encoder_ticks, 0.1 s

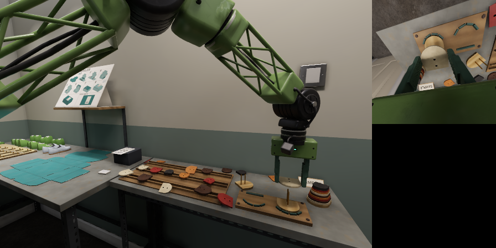R joints 15 52 73 0 55 135, 998 -260 99, 0 0 -100, -49 87 0, 59. Torso joints 592. Base. Camera 461 -479 357, 56 81 -14, 82 -57 -2
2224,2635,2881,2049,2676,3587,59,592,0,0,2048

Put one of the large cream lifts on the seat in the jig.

2223,2642,2880,2045,2674,3584,51,592,0,0,2048
